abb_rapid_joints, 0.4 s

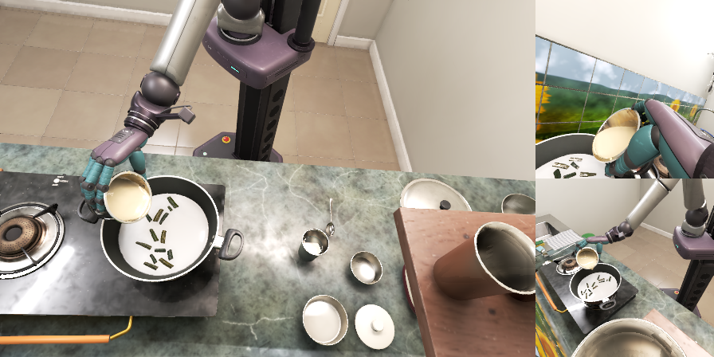R joints -40 38 -22 104 -7 -36 41, 643 285 1133, 47 46 -75, 84 4 54, 85, tips 16 -6 124, 20 95 126, 4 93 126, -13 92 122, -28 90 109. Torso joints 798. Camera 705 640 1724, -45 -28 -85, -70 70 14
MoveAbsJ [-40.5,38.4,-21.7,104.5,-7.5,-35.8,41.4], vmax, fine, tool0;
g_MoveTo 85.1;
Set_thumb [16.0,-6.3,124.5];
Set_index [19.7,94.9,126.2];
Set_middle [3.7,92.7,125.9];
Set_ring [-13.1,92.0,121.7];
Set_little [-27.7,89.9,108.9];
Set_torso [798.3];

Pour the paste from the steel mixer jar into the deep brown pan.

MoveAbsJ [-47.1,39.4,-27.9,104.0,-6.5,-34.8,29.5], vmax, fine, tool0;
g_MoveTo 70.2;
Set_thumb [16.9,40.0,124.1];
Set_index [19.9,73.1,127.4];
Set_middle [4.4,74.0,123.0];
Set_ring [-12.6,85.6,121.8];
Set_little [-27.7,90.2,108.8];
